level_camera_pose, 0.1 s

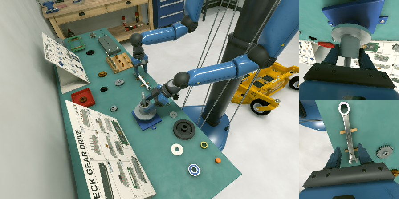R -96 596 772, 0 100 0, -86 0 -50, 50. L -58 571 467, -77 63 -8, 11 0 -99, 58. Base. Camera 673, -5 75 66, 100 7 0
R476649443500600500414500450050 L485643367423563492511500401058 B500500500

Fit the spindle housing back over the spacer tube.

L485643366424565500500500400048
